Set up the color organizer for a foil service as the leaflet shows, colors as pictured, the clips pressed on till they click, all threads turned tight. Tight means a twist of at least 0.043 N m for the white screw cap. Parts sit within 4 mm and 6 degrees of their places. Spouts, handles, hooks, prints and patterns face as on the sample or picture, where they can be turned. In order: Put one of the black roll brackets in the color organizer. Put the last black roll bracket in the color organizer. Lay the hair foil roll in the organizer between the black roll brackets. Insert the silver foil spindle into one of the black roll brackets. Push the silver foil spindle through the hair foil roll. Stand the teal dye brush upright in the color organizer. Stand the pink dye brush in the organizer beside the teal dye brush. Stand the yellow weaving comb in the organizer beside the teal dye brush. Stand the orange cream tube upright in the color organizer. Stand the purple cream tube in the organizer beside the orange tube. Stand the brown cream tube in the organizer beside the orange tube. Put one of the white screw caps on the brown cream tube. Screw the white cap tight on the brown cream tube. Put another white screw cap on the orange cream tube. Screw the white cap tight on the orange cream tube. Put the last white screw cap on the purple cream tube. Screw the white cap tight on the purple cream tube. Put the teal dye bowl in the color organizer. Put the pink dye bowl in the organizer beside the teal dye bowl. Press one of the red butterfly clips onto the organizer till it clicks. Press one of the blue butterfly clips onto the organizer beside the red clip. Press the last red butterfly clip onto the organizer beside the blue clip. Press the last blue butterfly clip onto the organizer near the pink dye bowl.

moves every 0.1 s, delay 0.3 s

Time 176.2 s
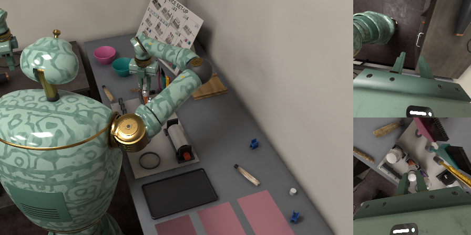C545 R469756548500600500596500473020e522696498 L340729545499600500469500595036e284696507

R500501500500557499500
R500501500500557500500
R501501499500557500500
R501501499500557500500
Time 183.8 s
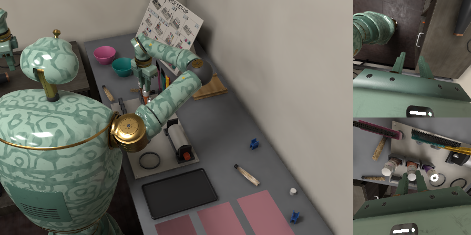C545 R469757548500600500565499424020e523697498 L340729545499600500469500595036e284696507

R500501500500556500500
R500501500500557500500
R500501499500556500500
R501500499500556500500
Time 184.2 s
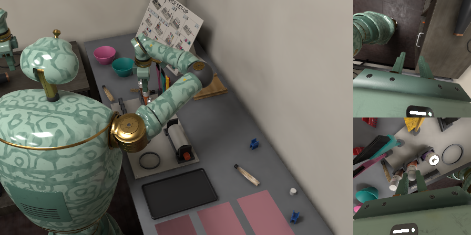C545 R470757548500600500491500400020e523700499 L340729545499600500469500595036e284696507

R501500499500557500500e502513501
R500500500500557499500
R500500500500556499500
R500500500500556499500
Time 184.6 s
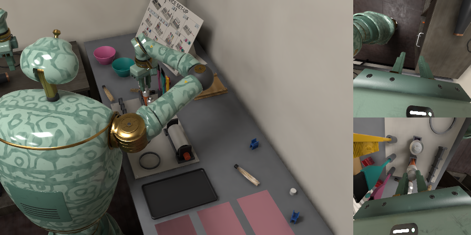C545 R470757548500600500422500438020e524704499 L340729545499600500469500595036e284697507

R501500499501556500500
R500500499501556500500
R500500500500556499500
R500500500500556499500
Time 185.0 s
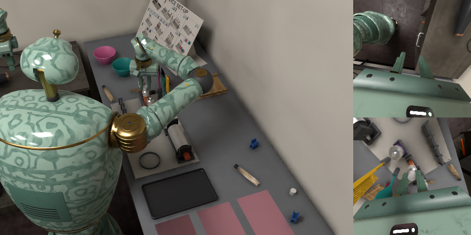C545 R470757548500600500401500514020e524708500 L340729545499600500469500595036e284697507

R500500500500557500500
R501499499500556500500
R501500499500555500500
R500500500500556499500
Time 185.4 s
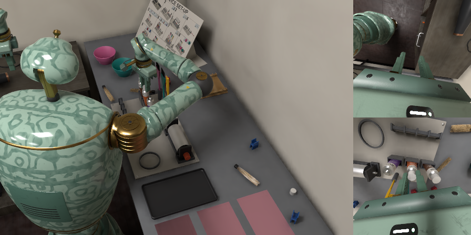C545 R470757548500600500442500582020e524712500 L340729545499600500469500595036e284697507

R500500500500556499500
R500500500501553500500
R500500500501534500500
hold
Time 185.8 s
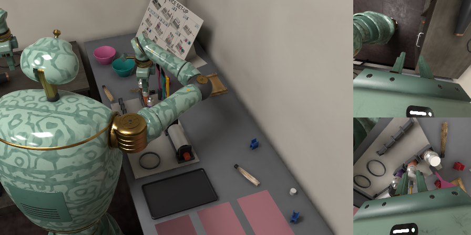C545 R470757548501600500518500598020e523717501 L340729545499600500469500595036e284697507

R500499499500500500500
R499498499500495501500
hold
R500500499500498500500
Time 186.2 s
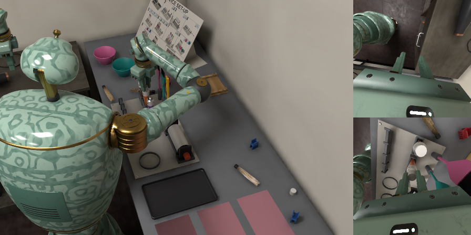C545 R470757548501600500563500578020e523720502 L340729545499600500469500595036e284697507

hold
hold
hold
R500499500500500500514
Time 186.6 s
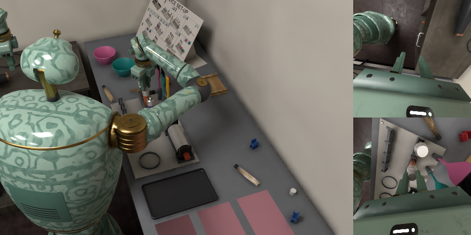C545 R470757548500600500559500581020e523719501 L340729545499600500469500595036e284697507

hold
hold
hold
hold
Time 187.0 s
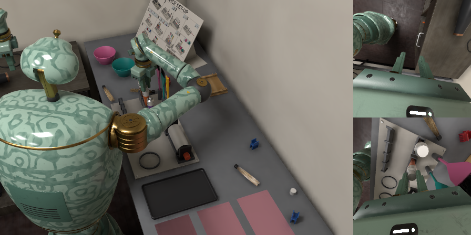C545 R470757548500600500559500581033e523719501 L340729545499600500469500595036e284697507

hold
R500486499
R500472499
R499461499
R500457500
